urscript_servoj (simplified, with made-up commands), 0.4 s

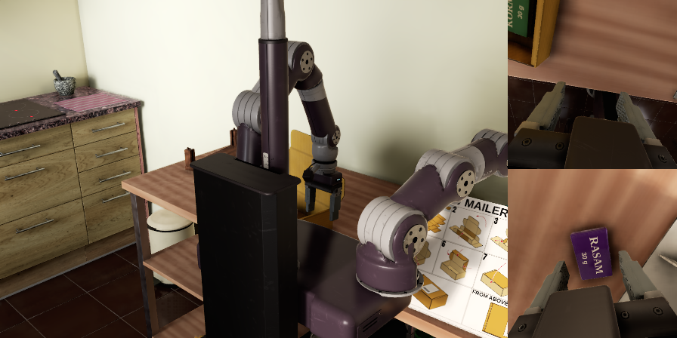R joints 10 63 11 57 -5 46 46, 594 -296 49, 4 -7 -100, -79 -61 1, 74. L joints 6 7 33 113 0 30 -6, 350 220 142, -6 0 -100, 0 -100 0, 76. Torso joints 765. Base. Camera -789 -717 845, 64 68 -36, 72 -69 -3
right: servoj([0.1740, 1.0913, 0.1879, 1.0034, -0.0844, 0.8042, 0.7965])
right: rq_move(54)
left: servoj([0.1041, 0.1293, 0.5817, 1.9681, -0.0079, 0.5190, -0.0966])
left: rq_move(49)
set_torso([0.765])
set_base([0.000, 0.000, 0.0000])

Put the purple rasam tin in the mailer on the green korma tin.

right: servoj([0.1761, 1.1675, 0.1943, 0.9579, -0.0852, 0.7659, 0.7973])
set_base([0.000, 0.000, -0.0001])
